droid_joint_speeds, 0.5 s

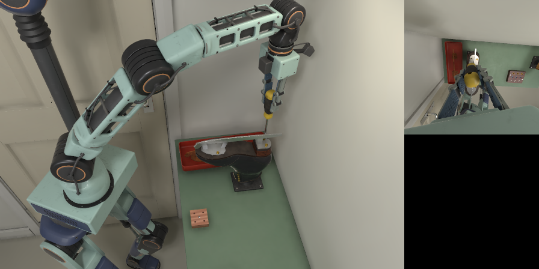R joints -24 35 30 58 -18 89 2, 478 365 1197, 3 0 -100, 73 -68 2, 32. Torso joints 389. Base. Camera 539 -384 1891, -23 61 -76, 94 35 0

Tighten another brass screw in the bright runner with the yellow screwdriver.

[0.17, 0.06, 0.36, 0.02, -0.22, 0.02, -1.96, 1.00, 0.000, 0.000, 0.000, 0.000]
